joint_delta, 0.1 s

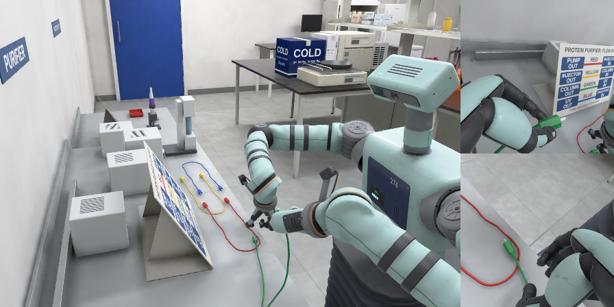R joints 87 44 -75 109 -137 135 21, 419 -132 949, 46 -15 -88, -85 -35 -38, 16, tips 14 19 90, 14 60 91, 5 37 62. L joints 57 80 -26 125 -95 60 -114, 435 127 1153, -20 -84 -50, -96 7 26, 3, tips 14 -27 104, 14 -49 106, 5 -38 54. Torso joints 243. Base. Camera 664 759 1582, -17 -91 -39, -98 18 1

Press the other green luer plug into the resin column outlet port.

R522457435437515526514501i500500500m501500500 L492510514510529509478497t501495498i501506498m500500501 T502
